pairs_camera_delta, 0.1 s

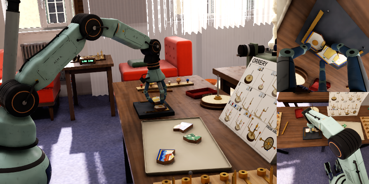R 97 33 1515, 16 96 22, -29 -16 94, 62, tips 0 -45 147, 32 16 148, -32 16 148. Base. Camera 1243, -6 -97 -25

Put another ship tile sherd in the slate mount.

position x=+0 y=+6 z=+2 grip=-15 thumb thumb_x=+0 thumb_y=+0 thumb_z=+0 index index_x=-7 index_y=-2 index_z=-1 middle middle_x=+7 middle_y=-1 middle_z=-1
